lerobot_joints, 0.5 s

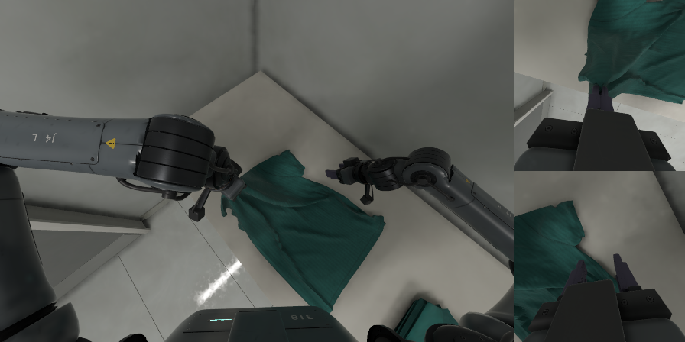R joints 31 71 -39 124 -66 -26 103, 446 -310 142, 41 17 -90, 38 -92 0, 52. L joints 105 27 -89 130 -84 8 153, 352 62 282, 10 -9 -99, -66 -75 0, 3. Torso joints 444. Base. Camera 216 -2 751, 36 -1 -93, -3 -100 0
{"right_j1.pos": 31.0, "right_j2.pos": 71.2, "right_j3.pos": -39.5, "right_j4.pos": 123.8, "right_j5.pos": -66.4, "right_j6.pos": -25.6, "right_j7.pos": 102.6, "right_grip.pos": 55, "left_j1.pos": 104.8, "left_j2.pos": 27.1, "left_j3.pos": -88.7, "left_j4.pos": 130.1, "left_j5.pos": -83.9, "left_j6.pos": 8.3, "left_j7.pos": 152.6, "left_grip.pos": 3, "t1.pos": 443.6, "forward.pos": 0.0, "left.pos": 0.0, "turn_left.pos": 0.0}

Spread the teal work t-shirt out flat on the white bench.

{"right_j1.pos": 47.1, "right_j2.pos": 55.9, "right_j3.pos": -53.5, "right_j4.pos": 109.8, "right_j5.pos": -74.3, "right_j6.pos": -26.0, "right_j7.pos": 97.8, "right_grip.pos": 52, "left_j1.pos": 104.8, "left_j2.pos": 27.2, "left_j3.pos": -88.7, "left_j4.pos": 130.1, "left_j5.pos": -84.0, "left_j6.pos": 8.4, "left_j7.pos": 152.5, "left_grip.pos": 2, "t1.pos": 443.0, "forward.pos": 0.0, "left.pos": 0.0, "turn_left.pos": 0.0}
